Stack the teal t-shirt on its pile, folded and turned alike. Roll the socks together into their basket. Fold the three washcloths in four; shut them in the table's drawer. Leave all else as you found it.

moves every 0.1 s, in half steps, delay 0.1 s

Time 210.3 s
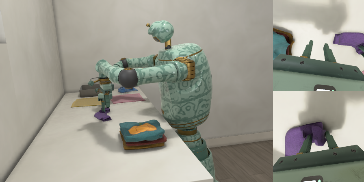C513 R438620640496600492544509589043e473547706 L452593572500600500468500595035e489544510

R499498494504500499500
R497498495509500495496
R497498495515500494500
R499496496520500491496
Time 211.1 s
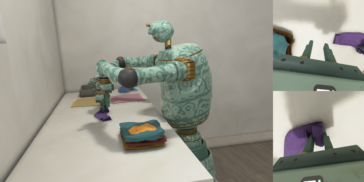C513 R437619638506599512544487589027e466543692 L452593572500600500468500595035e489544510

R499494496529500486500
R499496496526500488497
R498496498524500490500
R498496498522500491500
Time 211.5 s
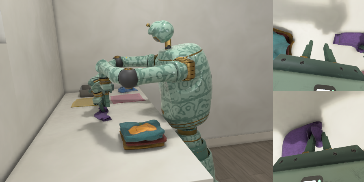C513 R437618637516594532542465584021e463541677 L452593572500600500468500595035e489544510

R498498498
R498498498504498499500
hold
hold
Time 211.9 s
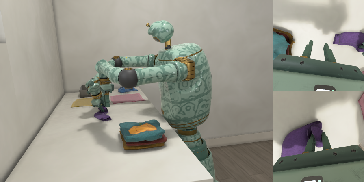C513 R436617636520589541539455580021e462540669 L452593572500600500468500595035e489544510

hold
hold
R502500502
R502502502
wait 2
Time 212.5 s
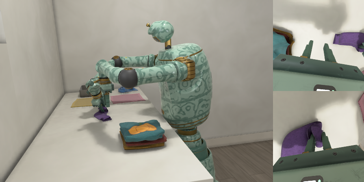C513 R436618636520589541539455580021e462540670 L452593572500600500468500595035e489544510

hold
R500502498500502500495
R499502496500502500490
R499502496502502500492
R499502496502500500495
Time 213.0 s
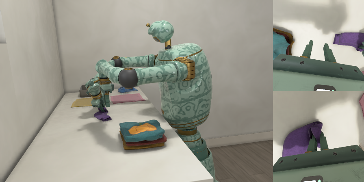C513 R436618636520589541540455580007e462540669 L452593572500600500468500595035e489544510

R500500498500500500500
hold
hold
hold
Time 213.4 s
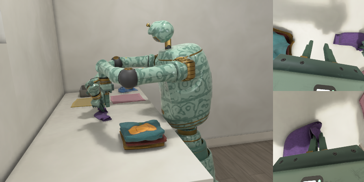C513 R436618635520589541540454579006e462541668 L452593572500600500468500595035e489544510

hold
R500494498502498498500 L506496489
R498490498506494499500 L510494475
R499484494509490497500 L516492462
R499482494511488496500 L520490455
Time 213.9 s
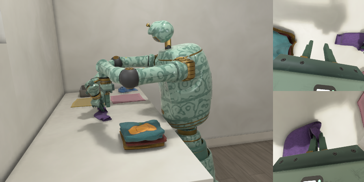C513 R436617635520588544537452579006e462540666 L453592569500600500468500595035e490544507

R499484494511486496500 L520488451
R499488492513486496500 L518488448
R497490491513486496500 L518488448
R498492489515484496500 L518488450
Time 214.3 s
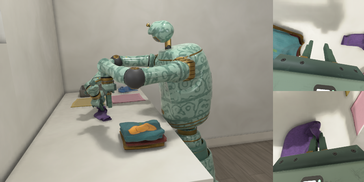C513 R435614633518583553528444578006e462538659 L457590558500600500468500595035e496543498

R498494489515482496500 L518488450
R498496488513482496500 L516488450
R498496488513484496500 L517488448500502500500
R498496488512484498500 L517488448500504500500
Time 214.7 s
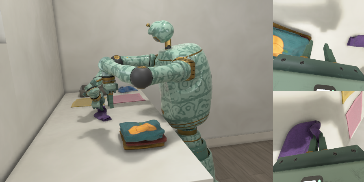C513 R435613631513577563516436575006e463538650 L460587547500600500468500595035e503541490

R500498488512482498500 L518486450498510500500
R500500490512482500500 L518486452498514498500
R500504488510482500500 L518486450500518498500
R500508488510484500500 L516488452500518500500
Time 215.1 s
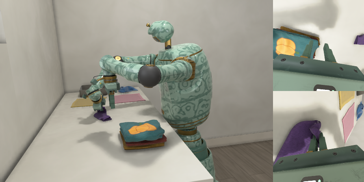C513 R434613628505571571506429570006e465538643 L464585536500600500476500597035e511539483

R500506490508486499500 L514490462500514500500
R499504494506490499500 L510490475500508500500
L506494487
hold
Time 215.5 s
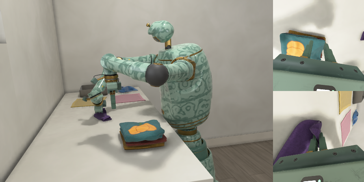C513 R434615626500567574499426567006e466540638 L466583529500600501485499599035e518537479

hold
hold
hold
hold
R502498500
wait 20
R500498500500500500510
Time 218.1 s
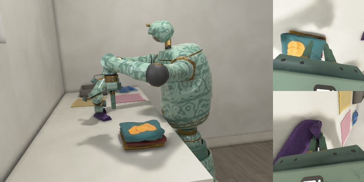C513 R434615626500567574500426567006e466540638 L466583529500600500485500599035e518537478

hold
R502498498
R502498488e501510496
R502500476e504520486
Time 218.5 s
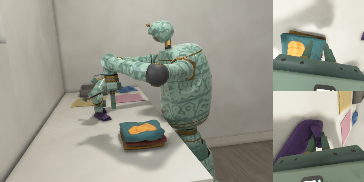C513 R434615626500567574500426567016e467540637 L466583529500600500485500599035e518537478

R504502464e511522471
R504500460500498502503
R504496464498498502500
R501494472494500499507
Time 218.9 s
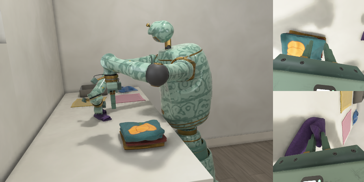C513 R434615620499567574500426567019e468543632 L466583529500600500485500599035e518537478

R501490484484498499500
R501484492472498499507
R501476496466498499500
R501472496466498499507
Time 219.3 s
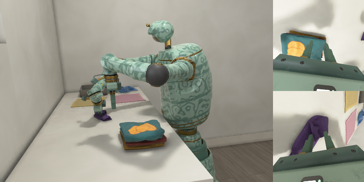C513 R435613615499575566499434575033e467540636 L466583528500600500485500599035e518537478

R501474494466496499500
R503478494466496499504
R502484498466498497500
R501490504468500497505
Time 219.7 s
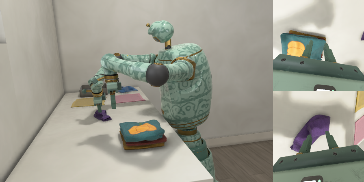C513 R434607614497589545496455589044e463534651 L466583528500600500485500599035e518537478

R500494510468502497500e493514580
R501494516468500497504
R500494524468500497500
R501494531468500499505
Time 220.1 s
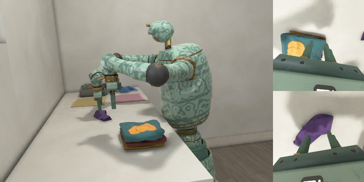C513 R434605616499597523495477597053e462535668 L466583528500600500485500599035e518537478

R500494536468500499500
R498494538468500497500
R499498534474500498500
R500498524482500499500
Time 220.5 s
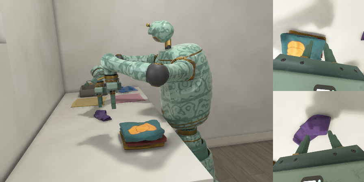C513 R434604623500600499495501600058e465539688 L466583529500600500485500599035e518537478

R502500512
R501498504498502500503
hold
R500498500500500500500
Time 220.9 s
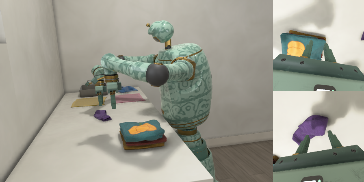C513 R434604627500600491495509600061e468541695 L466583529500600500485500599035e518537478

hold
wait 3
R501506496502502500496
R499512492504502499492
R498516486506504499500
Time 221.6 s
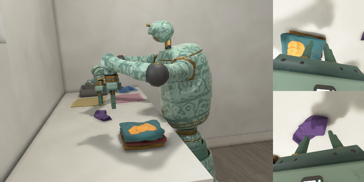C513 R433604626500600492496508600061e467541694 L466583529500600500485500599035e518537478

R499520480506506501495
R500522478508506501500
R497522481508506499500
R498516486506506499500
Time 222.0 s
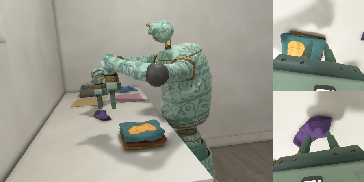C513 R433609622500600497500503600048e465543688 L466583529500600500485500599035e518537478

R500510490504504501500
R501504494
R500500498500500500497
R500500500500500500497
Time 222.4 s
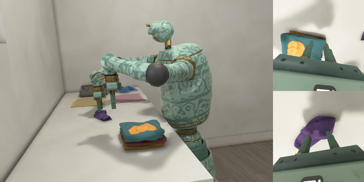C513 R433611620501600500503500600048e464544684 L466583529500600500485500599035e518537478

hold
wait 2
R502500500
R502506500
R500510500
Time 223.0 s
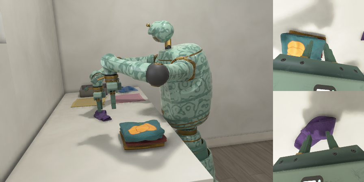C513 R433612620501600500503500600045e464544684 L466583529500600500485500599035e518537478

R500510500
R502510500
R502510500
R502510500
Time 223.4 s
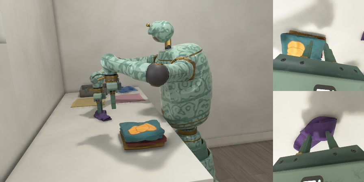C513 R433614620501600500503500600045e464545683 L466583529500600500485500599035e518537478

R500510500500500502500
R500512500
R502512500
R502510500
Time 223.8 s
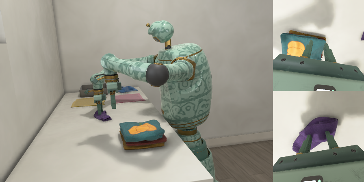C513 R432616620500600500503500600045e464546683 L466583529500600500485500599035e518537478

R502510500
R500510500
R500512500
R502496500
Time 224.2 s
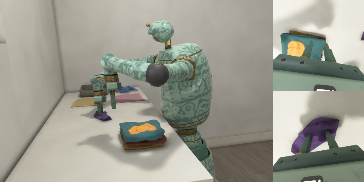C513 R432618620500600500503500600045e464548683 L466583529500600500485500599035e518537478

hold
hold
hold
hold
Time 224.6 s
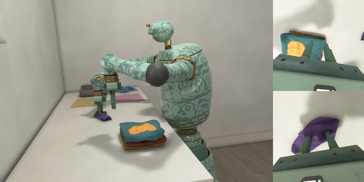C513 R432618620500600500503500600045e464547683 L466583529500600500485500599035e518537478

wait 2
R500502500504500501500
R500502500510500500500
R500502500514500500500
R500502502514500500500
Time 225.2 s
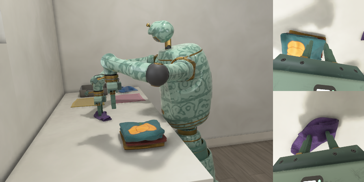C513 R433618620500600504503496600045e463547681 L466583529500600500485500599035e518537478

hold
R500500500
hold
hold
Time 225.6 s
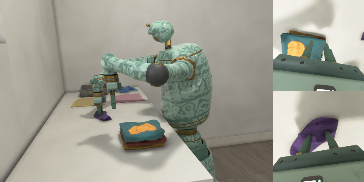C513 R433619620500600510503490599045e463545677 L466583529500600500485500599035e518537478

hold
hold
hold
R500502500
R500502500500500500496
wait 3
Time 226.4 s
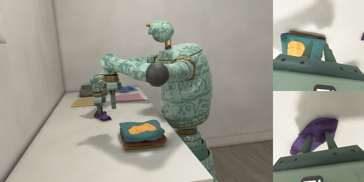C513 R432619620500600510503490599041e463546677 L466583529500600500485500599035e518537478

R502502502500500500495
hold
R500502500500500500495
hold
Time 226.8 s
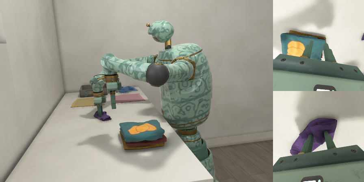C513 R432619620500600510503490599031e463546677 L466583529500600500485500599035e518537478

R502500500500500500495
R502502500
R502502500500498500495
hold
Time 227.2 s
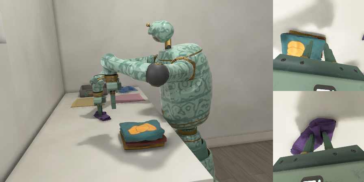C513 R432619620500599510503490599022e463546677 L466583529500600500485500599035e518537478

R500502500500500500495
R500502500
R502502500500500500494
hold
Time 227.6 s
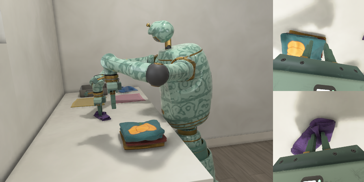C513 R432619620500599510502490599012e463546677 L466583529500600500485500599035e518537478

R500502500500500500494
R500500500500500500494
hold
R502502500
hold
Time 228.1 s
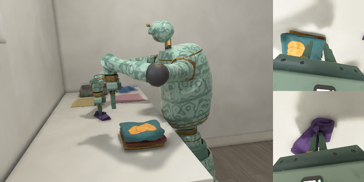C513 R432619620500599510502490599005e462545677 L466583529500600500485500599035e518537478

R500502502500500500490
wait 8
R502502500
hold
hold
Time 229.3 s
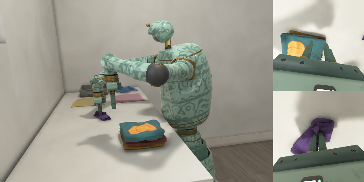C513 R433619620500599511502489599004e463545677 L466583529500600500485500599035e518537478

R500496502502500500500
R500488502506500501500
R499482504510502500500
R501476506514502500500
R501476506518500501500
